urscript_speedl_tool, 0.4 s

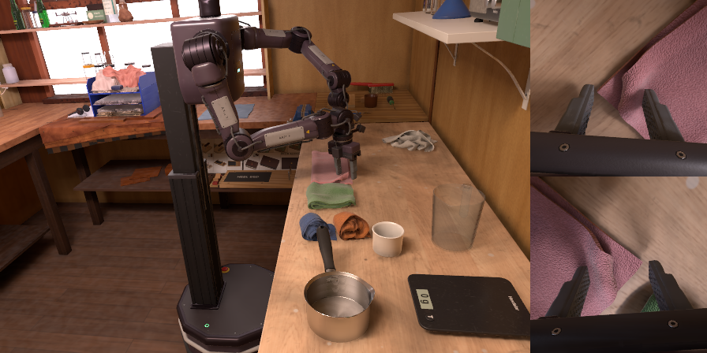R 249 599 1289, 10 100 -1, 61 -7 -79, 60. L 281 598 1542, 9 100 -2, -79 6 -60, 49. Base. Camera 1514, -3 42 91, 100 7 0

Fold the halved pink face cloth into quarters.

speedl(in_tool([0.001, 0.008, -0.047, -0.01, 0.01, 0.08]), a=5) # right
rq_move(116) # right
speedl(in_tool([0.002, -0.019, -0.045, -0.02, -0.01, 0.13]), a=5) # left
rq_move(141) # left
set_base([0.000, 0.000, 0.000])
